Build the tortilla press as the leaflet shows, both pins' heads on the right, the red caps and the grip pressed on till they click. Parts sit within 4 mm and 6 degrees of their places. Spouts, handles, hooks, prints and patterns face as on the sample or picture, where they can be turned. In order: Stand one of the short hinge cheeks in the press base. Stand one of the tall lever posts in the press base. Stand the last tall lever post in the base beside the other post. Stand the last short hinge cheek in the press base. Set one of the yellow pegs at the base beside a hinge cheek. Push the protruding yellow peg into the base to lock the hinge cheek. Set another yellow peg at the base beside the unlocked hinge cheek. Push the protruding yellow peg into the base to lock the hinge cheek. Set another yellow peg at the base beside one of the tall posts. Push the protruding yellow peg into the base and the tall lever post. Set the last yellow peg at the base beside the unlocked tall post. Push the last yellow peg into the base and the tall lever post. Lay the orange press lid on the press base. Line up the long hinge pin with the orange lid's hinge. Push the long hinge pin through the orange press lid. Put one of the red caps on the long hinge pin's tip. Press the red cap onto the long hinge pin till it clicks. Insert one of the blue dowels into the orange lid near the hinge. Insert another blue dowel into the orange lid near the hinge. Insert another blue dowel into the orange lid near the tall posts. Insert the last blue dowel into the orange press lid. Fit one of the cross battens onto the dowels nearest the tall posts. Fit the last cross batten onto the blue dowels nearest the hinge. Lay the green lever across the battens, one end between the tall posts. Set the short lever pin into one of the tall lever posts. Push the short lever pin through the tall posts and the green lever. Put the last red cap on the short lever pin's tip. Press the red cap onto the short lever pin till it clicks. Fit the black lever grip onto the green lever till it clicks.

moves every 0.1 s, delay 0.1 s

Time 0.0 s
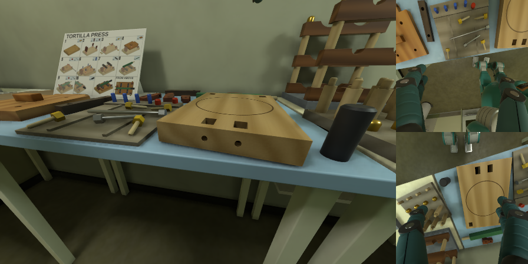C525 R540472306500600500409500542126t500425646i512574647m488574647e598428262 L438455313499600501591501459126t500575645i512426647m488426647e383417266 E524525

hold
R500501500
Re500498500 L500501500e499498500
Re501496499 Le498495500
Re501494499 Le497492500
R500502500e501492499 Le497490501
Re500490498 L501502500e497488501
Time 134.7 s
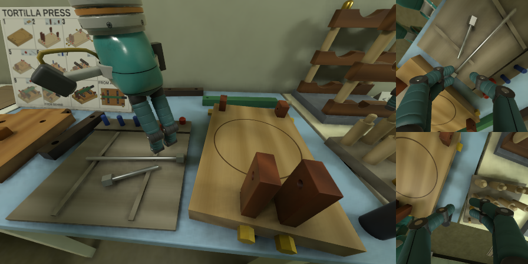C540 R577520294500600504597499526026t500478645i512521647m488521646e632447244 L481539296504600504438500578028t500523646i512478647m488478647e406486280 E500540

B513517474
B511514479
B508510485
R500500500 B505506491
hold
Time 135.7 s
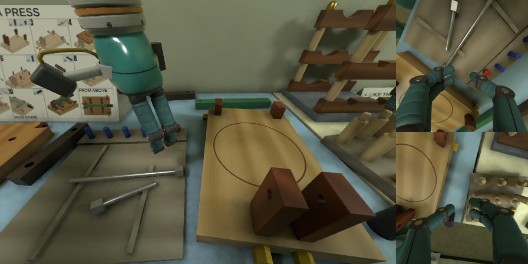C540 R577520294500600504597499526026t500478645i512521647m488521646e632447244 L481539296504600504438500578028t500523646i512478647m488478647e406486280 E500540

E521500
E551500
E583500
E603500
E603500
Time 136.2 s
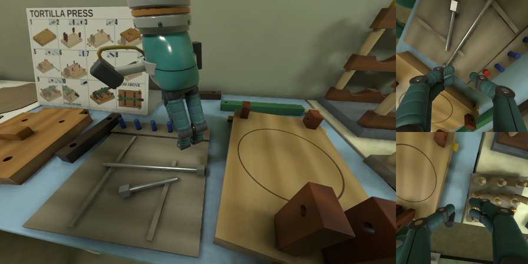C540 R592520270501600504600499497026t500478645i512521647m488521646e630447205 L501539299505600502463500593028t500523646i512478647m488478647e424486305 E517540

E583500
hold
hold
hold
hold
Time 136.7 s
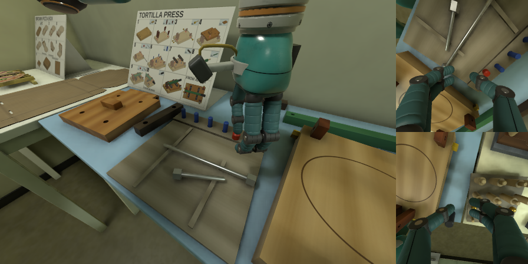C540 R600520242502600504595499469026t500478645i512521647m488521646e618447170 L521539296506600501491500600028t500523646i512478647m488478647e449486324 E533540

hold
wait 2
L488499507500497500500t500506500i500495500m500495500
L474498516499492500500t500508500i500492500m500492500
L460497524499481500500i500493500m500493500
L452496529498470501500
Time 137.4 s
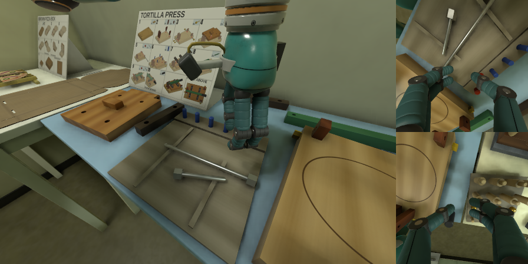C540 R600520242502600504595499469026t500478645i512521647m488521646e618447169 L513538300506600501482500598038t500528646i512473647m488473647e437484325 E533540

L450496530498462501500
L452496529498458501500
L455496528498457501500
L457496526498457501500
L459497525499457501500
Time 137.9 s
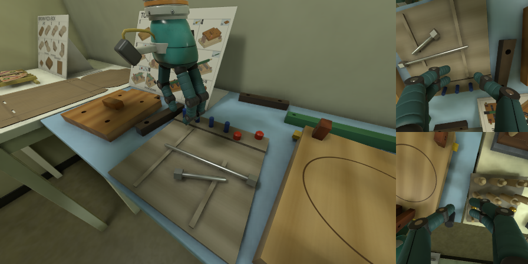C540 R600520242502600504595499469026t500478645i512521647m488521646e618447169 L487536316504600501420503559043t500531646i512471647m488470647e408476320 E533540

L460497525499457501500
L460497524499457501500
L460497524499457501500
L460497525499457501500
L458497526499457501500
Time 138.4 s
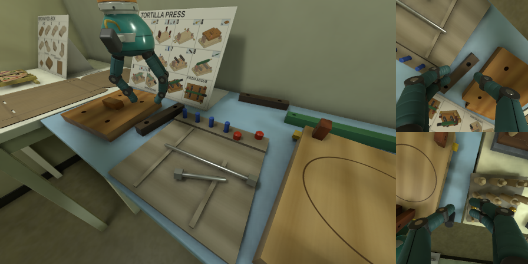C540 R600520242502600504595499469026t500478645i512521647m488521646e618447169 L462534331502600501403502474043t500531646i512471647m488470647e390465310 E533540

L455496527499457501500
L452497529499457501500
L451501530500461501500
L452506529500467501500
L465516521500479501500
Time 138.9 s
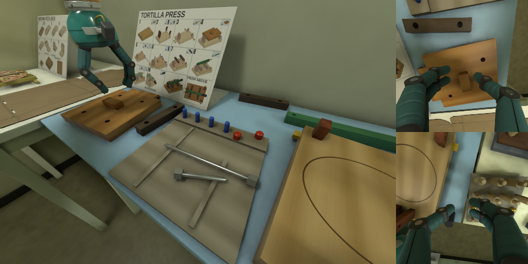C540 R600520242502600504595499469026t500478645i512521647m488521646e618447169 L439533345500600501443501418043t500531646i512471647m488470647e381453301 E533540

L482522511500490500500
L494517504
hold
L500500500501500501500
hold
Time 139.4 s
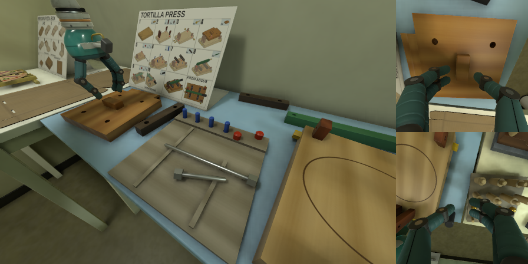C540 R600520242502600504595499469026t500478645i512521647m488521646e618447169 L431540350500600501455501410043t500531646i512471647m488470647e381455301 E533540

hold
L501507499
L501514499500501499500
L501516499
L501514499e502506503
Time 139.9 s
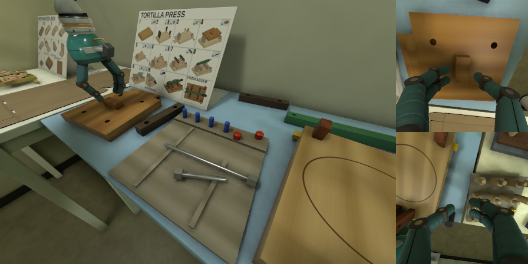C540 R600520242502600504595499469026t500478645i512521647m488521646e618447169 L431543350500600501455501411043t500531646i512471647m488470647e381457302 E533540

L500512500e503503503
L500511500e501505502
L501506501e499505500
Le502502502
hold
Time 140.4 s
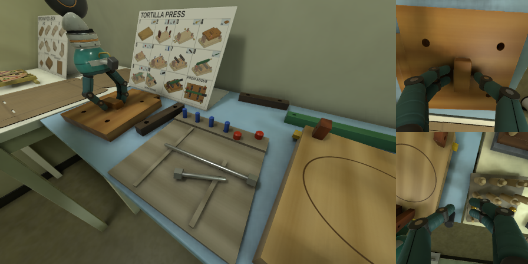C540 R600520242502600504595499469026t500478645i512521647m488521646e618447169 L431549349500600501455501411043t500531646i512471646m488471647e382459303 E533540

hold
hold
Lt500495500i500504500m500504500
Lt500494500i500505500m500505500
Lt500494500m500505500
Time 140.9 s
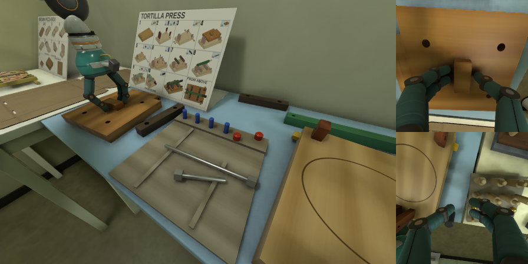C540 R600521242502600504595499469026t500478645i512521647m488521646e618448169 L431550349500600501455501411040t500529646i512472647m488472647e382460303 E533540

Lt500494500i500505500m500505500
Lt500494500i500505500m500505500
Lt500494500i500505500m500505500
Lt500500499i500505500m500505500
Lt500497499i500501500m500501500
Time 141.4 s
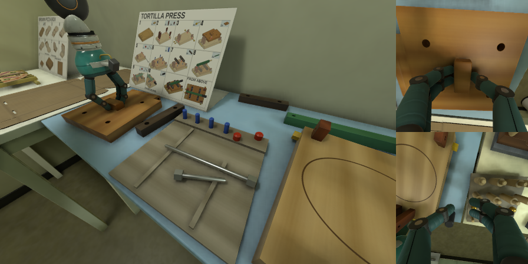C540 R600521242503600504595499469026t500478645i512521647m488521646e618448169 L431550350500600501455501411027t500523646i512479647m488479647e382460303 E533540

Lt500479491i500513495m500514495
Lt500462480i500526488m500526488
Lt500453468i500536481m500536481
hold
L500499500t500456469m500536481
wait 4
L500498500
hold
hold
E492500
E468500
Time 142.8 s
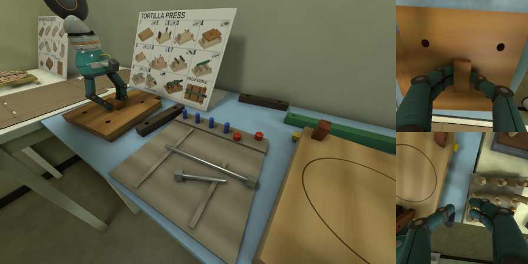C540 R600520242503600504595499469026t500478645i512521647m488521646e618448170 L431550349500600501455501411023t500520645i512480646m488480646e382459302 E533540

E436500
E407500
E395500
E403500
E430500
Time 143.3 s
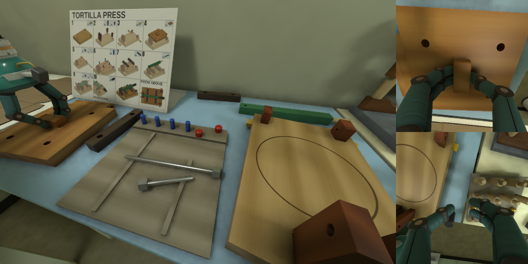C540 R587520279501600504600499508026t500478645i512521647m488521646e632448219 L390550313500600501493501400023t500520645i512480646m488480646e363459251 E511540

hold
hold
hold
hold
hold
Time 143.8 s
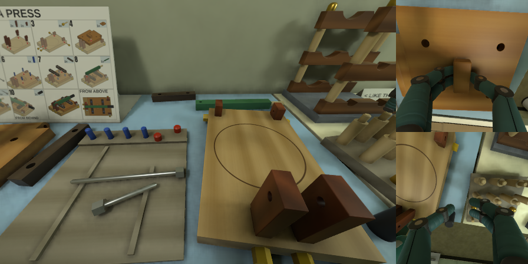C540 R576521294500600504597499526026t500478645i512521647m488521646e631448244 L377550291500600501511501401023t500520645i512480646m488480646e361460225 E500540

hold
R502500499 L500496500
R509500495500501500500 L500485499
R518500490500503500500 L500470500t500457471i500536481
R529500485500511501500 L500452501
R536500482500518501500 L500438500500501500500
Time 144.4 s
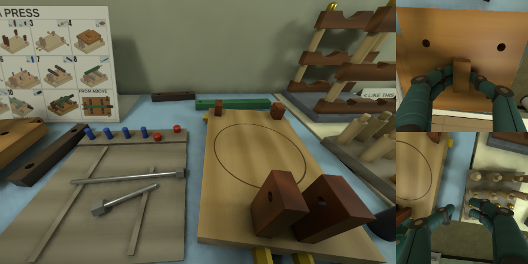C540 R586520290500600504599499515026t500478645i512521647m488521646e634446236 L377535291500600501511501401023t500519645i512480646m488480646e362453223 E500540

R533500483500514500500 L500433499
R524501487500507500500 L501434499499501500500
R513501493499503500500 L502435501499502500500i500537480m500537479
L506436502500502500500
R500500501500500500500 L521443502500502500500
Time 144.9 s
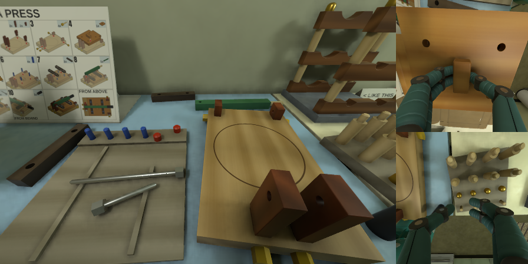C540 R594521285500600504600500504026t500478645i512521647m488521646e637443224 L378504292500600501508501400023t500519645i512480646m488480646e364441218 E500540

L537453502500502500500
L551471503500502500500
R501500500 L559486503500502500500
L563495503500502500500
L564497504500502500500
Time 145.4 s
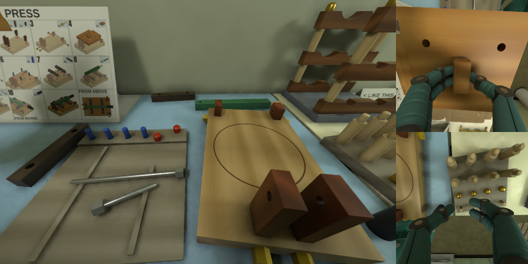C540 R594521285500600504600500504026t500478645i512521647m488521646e637443225 L406491293500600501505501400023t500519645i512480646m488480646e365450233 E500540

L564498504500502500500e516517551
L564498503500502500500e521501547
L564498502500502500500e527495547
L564495503501502500500e532492546
R500501499 L563498503500502499500e537489544
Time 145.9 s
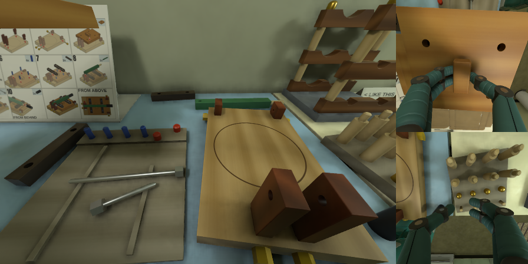C540 R594520285500600504600500504026t500478645i512521647m488521646e637442225 L441490295500600500501500400023t500519645i512480646m488480646e378452260 E500540

L563497503500503499500e541488541
L563497503e546493540
L563497503501502499500e551497538
L563497503501502500500e554498533
L563497503501502500500e556497528
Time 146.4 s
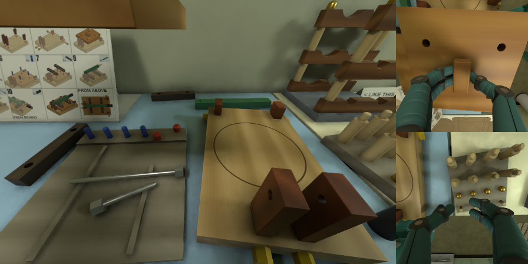C540 R594520285500600504600500504026t500478645i512521647m488521646e637442225 L475490297500600500497500400023t500519645i512480646m488480646e405449282 E500540

L564496503501502499500e557495522
L563498503500502499500e558496518
L563497503500502499500e560495512
L563499503501502499500t500458472e560495507
L562504503501502499500e559498502
